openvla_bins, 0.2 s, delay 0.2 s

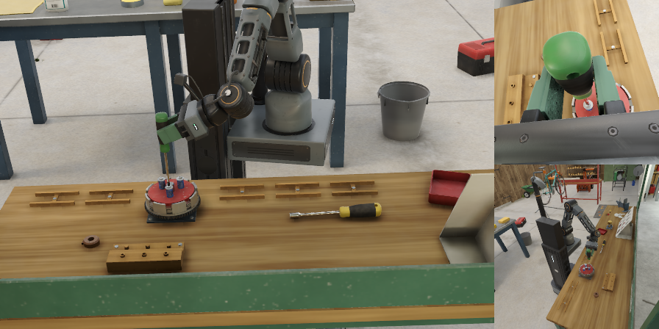R -195 -79 1575, -89 38 24, 2 -51 86, 33. Base. Camera 1740, -4 -87 -49

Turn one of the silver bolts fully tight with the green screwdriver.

128 128 128 129 153 142 1 128 128 128
